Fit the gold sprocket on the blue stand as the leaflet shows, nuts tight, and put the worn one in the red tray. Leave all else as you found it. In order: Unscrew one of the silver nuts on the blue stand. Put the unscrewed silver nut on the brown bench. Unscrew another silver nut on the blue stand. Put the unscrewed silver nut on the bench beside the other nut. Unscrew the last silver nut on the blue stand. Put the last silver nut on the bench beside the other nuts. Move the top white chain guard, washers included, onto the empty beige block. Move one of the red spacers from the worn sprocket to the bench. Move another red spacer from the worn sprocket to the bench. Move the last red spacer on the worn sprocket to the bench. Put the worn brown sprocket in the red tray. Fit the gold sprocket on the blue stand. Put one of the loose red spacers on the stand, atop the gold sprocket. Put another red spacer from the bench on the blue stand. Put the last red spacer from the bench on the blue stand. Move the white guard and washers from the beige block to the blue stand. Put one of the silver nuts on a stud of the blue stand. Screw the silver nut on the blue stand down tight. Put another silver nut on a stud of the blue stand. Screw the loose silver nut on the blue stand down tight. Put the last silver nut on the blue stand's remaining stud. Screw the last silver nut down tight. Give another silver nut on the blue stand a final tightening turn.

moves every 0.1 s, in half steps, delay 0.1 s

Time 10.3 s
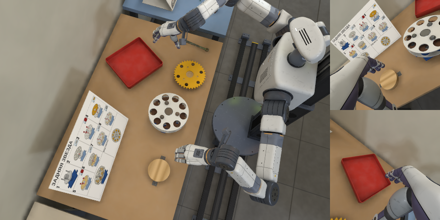C570 R513774433500600500404500529096t515488623i521606624m504606625r487607622l472604602e589748487 L540781302500600500596500470096t515512623i521394624m504394625r487393622l472396602e615789266

hold
R500498500 L500498500
R500490500e500490500 L500490500e500490500
R500480500e500480500 L500480500e500480500
R500470500e500470500 L500470500e500470500
R500464500e500464500 L500464500e500464500
R500454500e500456500 L500454500e498456499
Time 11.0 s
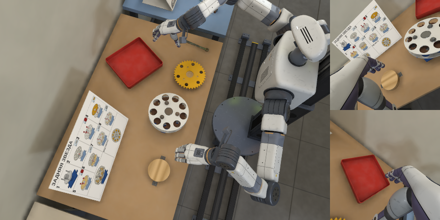C570 R513769433500600500404500529096t515488623i521606624m504606625r487607622l472604602e589742487 L540776302500600500596500470096t515512623i521394624m504394625r487393622l472396602e615783266

R500446500e501450498 L500446500e496450500
R500448500e501452498 L500448500e497452501
R500452500e501454498 L500452500e498454499
R500458500e500460500 L500460500e500458500
R500460500e500460500 L500460500e500460500
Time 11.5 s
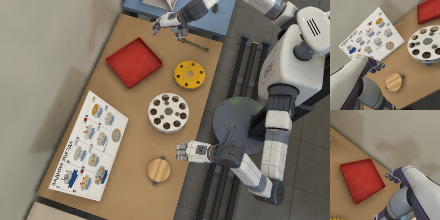C570 R513757433500600500404500529096t515488623i521606624m504606625r487607622l472604602e590732487 L540765302500600500596500470096t515512623i521394624m504394625r487393622l472396602e614773266

R500462500e500460500 L500460500e500460500
R500462500e500460500 L500460500e500460500
R500460500e500460500 L500462500e502462501
R500458500e500458500 L500458500e500458500
R500458500e500458500 L500458500e500458500
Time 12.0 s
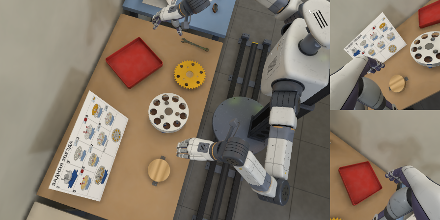C570 R513747433500600500404500529096t515488623i521606624m504606625r487607622l472604602e590722487 L540754302500600500596500470096t515512623i521394624m504394625r487393622l472396602e614763266

R500460500e500460500 L500460500e500460500
R500460500e500460500 L500462500e500460500
R500460500e500460500 L500460500e500460500
R500460500e500460500 L500460500e500460500
R500460500e500460500 L500460500e500460500
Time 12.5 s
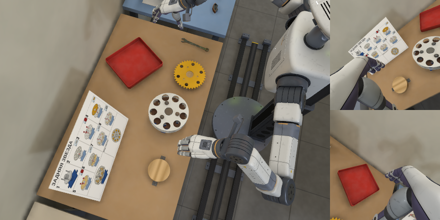C570 R513735433500600500404500529096t515488623i521606624m504606625r487607622l472604602e590709487 L540743302500600500596500470096t515512623i521394624m504394625r487393622l472396602e614750266

R500462500e499462502 L500462500e502462501
R500458500e500456500 L500458500e500458500
R500460500e500458500 L500460500e502458501
R500456500e500458500 L500458500e500456500
R500456500e500458500 L500456500e500456500
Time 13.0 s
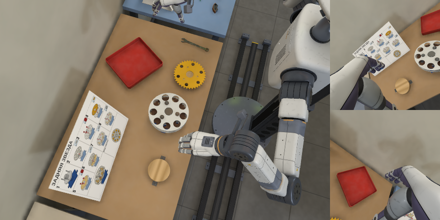C570 R513726433500600500404500529096t515488623i521606624m504606625r487607622l472604602e590701487 L540733302500600500596500470096t515512623i521394624m504394625r487393622l472396602e614742266

R500456500e500456500 L500456500e500456500
R500458500e500456500 L500456500e500456500
R500458500e500456500 L500458500e500458500
R500460500e500458500 L500460500e500460500
R500466500e499464502 L500468500e504464500
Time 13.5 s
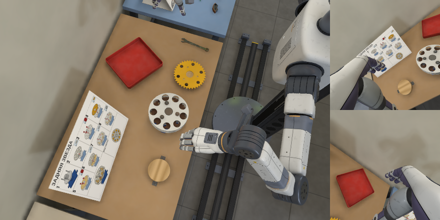C570 R513714433500600500404500529096t515488623i521606624m504606625r487607622l472604602e589690487 L540722302500600500596500470096t515512623i521394624m504394625r487393622l472396602e614731266

R500476500e500470504 L500476500e507470500
R500486500 L500486500
hold
hold
hold
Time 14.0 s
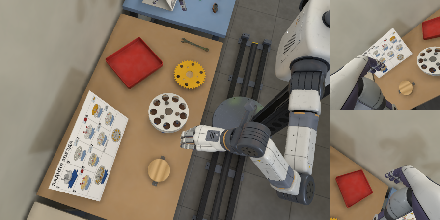C570 R513709433500600500404500530096t515488623i521606624m504606625r487607622l472604602e589683487 L540717302500600500596500470096t515512623i521394624m504394625r487393622l472396602e615725266

L500498500
hold
hold
B500504500
B500514500
B500526500
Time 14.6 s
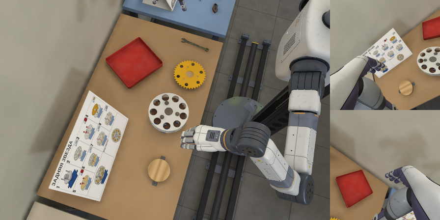C570 R513709433500600500404500529096t515488623i521606624m504606625r487607622l472604602e589683486 L540716302500600500596500470096t515512623i521394624m504394625r487393622l472396602e615725265

B501537500
B501547500
B500555500
B500561500
B501565500
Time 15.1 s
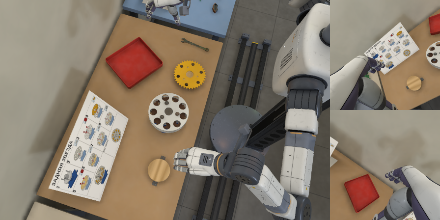C570 R507709413500600500404500529096t515488623i521606624m504606625r487607622l472604602e583683467 L533717282500600500596500470096t515512623i521394624m504394625r487393622l472396602e608725245

B501566500
B500565500
B501564500
B501559499
B500553499
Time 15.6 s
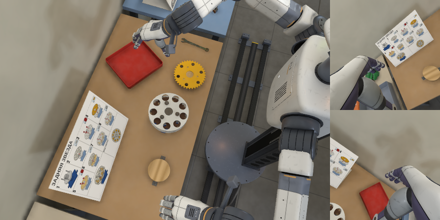C570 R496709379500600500404500529096t515488623i521606624m504606625r487607622l472604602e572683433 L523717248500600500596500470096t515512623i521394624m504394625r487393622l472396602e597725212

B500545500
B501534500
B501523500
B500512500
hold
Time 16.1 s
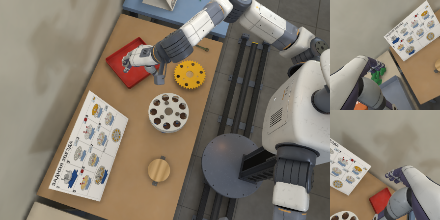C570 R489709357500600501404500530096t515488623i521606624m504606625r487607622l472604602e566683412 L515717226500600501595500470096t515512623i521394624m504394625r487393622l472396602e590725191

hold
hold
hold
hold
hold
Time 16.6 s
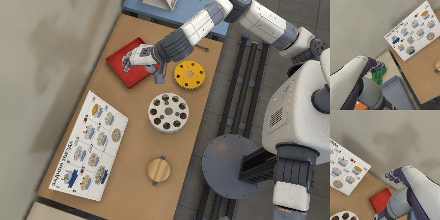C570 R489709358500600500404500530096t515488623i521606624m504606625r487607622l472604602e565683412 L516716227500600500595500470096t515512623i521394624m504394625r487393622l472396602e590725190

hold
hold
hold
Lm500502500
Li498500500m500519499r500511501l500502501
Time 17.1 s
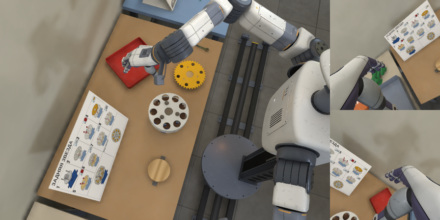C570 R489709358500600500404500530096t515488623i521606624m504606625r487607622l472604602e565683411 L516716226500600500595500470096t515512623i521394624m504394625r487393622l472396602e590725190

Li496500500m500544485r500542494l502524507
Li495500500m501555462r502563467l506554496
Lm502540457r503550448l507561468
Li498500500m502517470l505538455
Lm501504488l501511465
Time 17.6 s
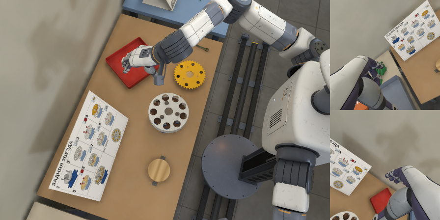C570 R489709357500600500404500530096t515488623i521606624m504606625r487607622l472604602e565683411 L516717226500600500595500470073t515512623i516395624m505453591r489457590l477451597e590725190

Lm500501494l500500486
Lm500500495r500500498l501500496
Rm500498500 Lr500499496l501499497
Ri498500500m500481499r500489501l500498501 Ll500499497
Ri496500500m500456485r500458494l502476507 Lr500500498l500499498
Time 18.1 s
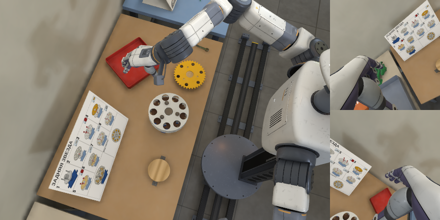C570 R489709357500600500404500530096t515488623i521606624m504605625r487606622l472604602e565683411 L516717226500600500595500470072t515512623i515394624m506456575r490460568l479462561e590725190

Ri495500500m502445462r502437467l506446496 Lr500500499
Rm502460457r503450448l507439468
Ri498500500m502483470r502478457l505462455
Rl501489465
Rm500499494l500500486
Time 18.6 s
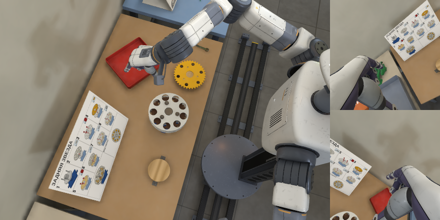C570 R489709357500600500404500530071t515488623i516604624m506544582r490540574l479538576e565683411 L516717226500600500595500470072t515512623i515394624m506456574r490460566l479461560e590725190

Rm500500495r500500498l501500496
Rr500500498l501500498
Rr500500498 L497504501
Rr500500498 L496512502
Rl500501499 L492520505501500498500
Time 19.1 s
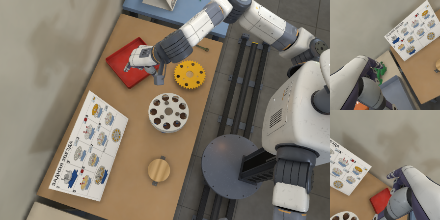C570 R489709357500600500404500530072t515488623i515606624m506544574r490539568l479538561e565683411 L515717226500600500595500470072t515512623i515394624m506456574r490460566l479461560e590725190

L489526507e495512504
Rr500501499 L486532510499502497500e492518505
Rl500501499 L484540514499502497500e494520506
L482546517500502496500e494520506
L481552523502504497500e493524507
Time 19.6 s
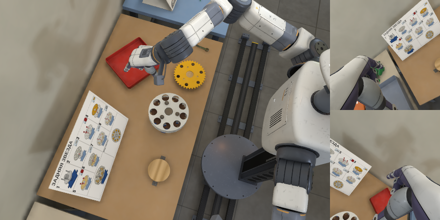C570 R489709357500600500404500530072t515488623i515606624m506544574r490540567l479539560e565683411 L513724229502600500595498469072t515512623i515394624m506456574r490460566l479461560e589728191

L479558530502506497500e492526509
L479564534501506498500e491530511
L479568541501508498500e490532513
L481570549502510497500e483534516
L482572559502512497500e481532516
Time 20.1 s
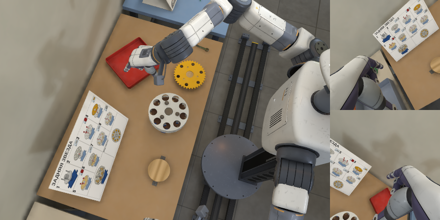C570 R489709357500600500404500530072t515488623i515606624m506544574r490540566l479539559e565683411 L507741238506600501593495464072t515512623i515394624m506456574r490460566l479461560e586736194

L485572566501514498500e480534518
L486572571500516500500e478534520
L489570578502518501500e476534523
L494568586502520501500e473532525
L499562589502520501500e473530525
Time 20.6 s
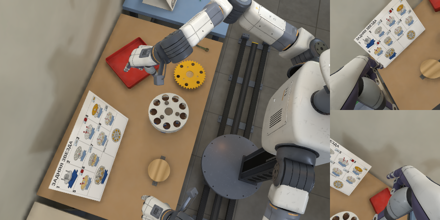C570 R489709357500600500404500530072t515488623i515606624m506544574r490540566l479539559e565683411 L504758254507600501588494453072t515512623i515394624m506456574r490460566l479461560e582743198

L504558592502522501500
L509554592503522502500
L513550593502522504500e473522525
L517544590502524504500e472516523
L520540585500524504500e470512522
